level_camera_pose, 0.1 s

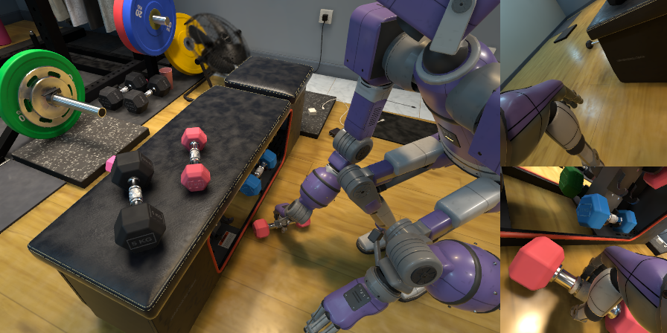R 127 1019 788, 0 100 0, -29 0 96, 45, tips 15 17 125, 21 77 125, 4 76 125, -13 77 121. L 176 662 264, 0 100 0, 94 0 35, 96, tips 15 12 123, 21 -106 124, 4 -106 125, -13 -107 122. Camera 1052, 0 66 75, 100 0 0
R532755447500600500471500596045t500500500i500500500m500500500r500500500 L544665316500600500594500535096t500500500i500500500m500500500r500500500

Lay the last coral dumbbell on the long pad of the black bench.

R532758447500600499471500596044r501501500
